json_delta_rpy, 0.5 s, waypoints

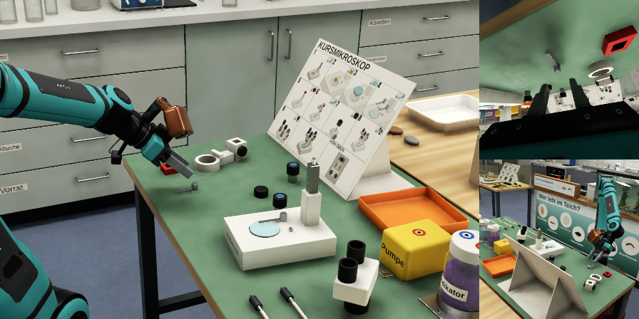R 455 16 60, 62 -37 -69, 52 85 0, 41. Camera -392 -940 685, 66 61 -43, 69 -73 1

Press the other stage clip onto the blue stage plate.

{"arm": {"position": {"x": 13.3, "y": -6.0, "z": -26.7}}}
